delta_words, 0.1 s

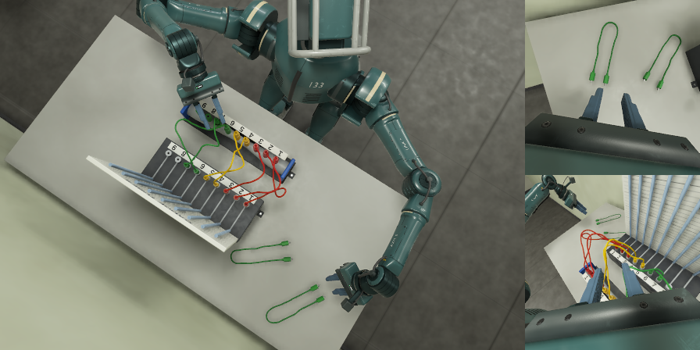R -134 856 261, 30 61 -73, -93 1 -38, 34. L 218 1045 -208, -43 88 -21, -45 -1 89, 34. Base. Camera 1187, 0 99 13, 100 0 0

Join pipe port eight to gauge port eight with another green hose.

R right 0 L left 4 down 51 near 13 ccw 1 tipright 1 B500500500
